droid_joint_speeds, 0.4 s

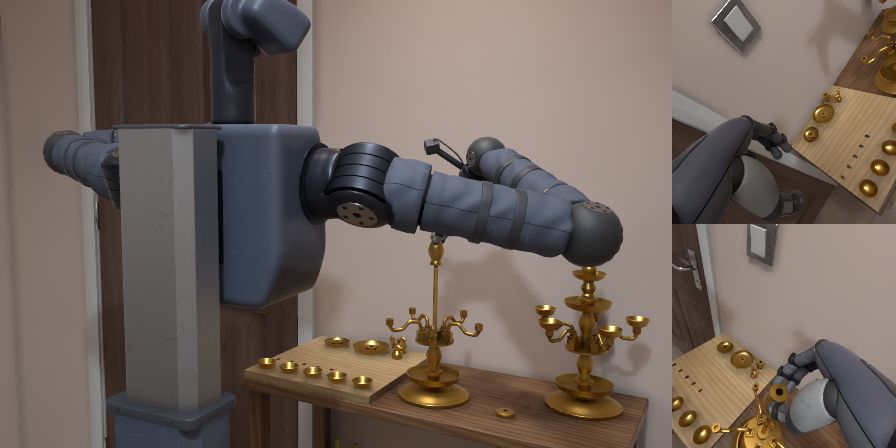R joints 52 69 -37 125 82 -65 43, 474 -205 339, -6 41 -91, 97 24 5, 15, tips 16 31 125, 24 62 125, 6 60 125, -10 43 56, -22 42 51. L joints 111 71 -98 127 -95 62 -151, 460 220 343, 0 0 -100, -86 50 0, 47, tips 15 -16 124, 24 -78 126, 7 -77 125, -10 -40 66, -22 -39 59. Torso joints 726. Base. Camera -876 -654 529, 89 45 -12, 45 -89 0

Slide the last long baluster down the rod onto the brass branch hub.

[-0.06, 0.01, -0.02, 0.00, -0.04, 0.06, -0.01, 1.00, 0.000, 0.000, 0.000, 0.000, 0.000, 0.000, 0.000, 0.000, 0.000, 0.000, 0.000, 0.000, 0.000, 0.000, 0.000, 0.00, 0.00, 0.00, 0.00, 0.00, 0.00, 0.00, 0.51, 0.000, 0.000, 0.000, 0.000, 0.000, 0.000, 0.000, 0.000, 0.000, 0.000, 0.000, 0.000, 0.000, 0.000, 0.000, 0.000, 0.000, 0.000, 0.000]
